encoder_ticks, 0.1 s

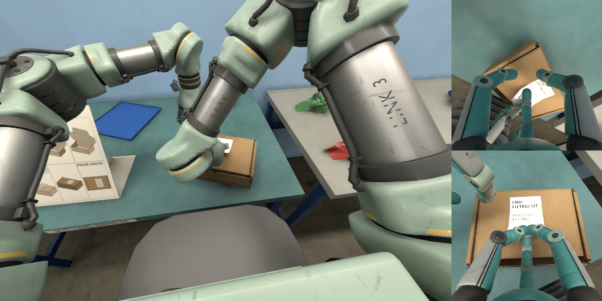R joints 128 -7 -122 128 -131 96 65, 438 -30 117, 65 -28 -71, -66 -66 -35, 0, tips 0 -5 147, 6 4 146, -8 5 146. L joints 103 13 -92 80 -115 114 9, 534 27 148, 0 0 -100, 94 -35 0, 37, tips 0 27 147, 23 -13 146, -22 -13 146. Torso joints 256. Base. Head -8 48. Camera 104 -11 490, 66 -10 -75, -14 -99 0
3500,1972,659,3499,555,3136,2784,0,0,-5,147,6,4,146,-8,5,146,3225,2196,999,2957,736,3346,2146,37,0,27,147,23,-13,146,-22,-13,146,256,0,0,2048,1954,2594

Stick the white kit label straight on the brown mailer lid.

3500,1972,659,3500,555,3136,2784,0,0,3,143,-3,-2,141,0,0,141,3206,2116,1014,2947,729,3334,2223,37,0,27,146,22,-13,147,-23,-13,146,256,0,0,2048,1954,2594
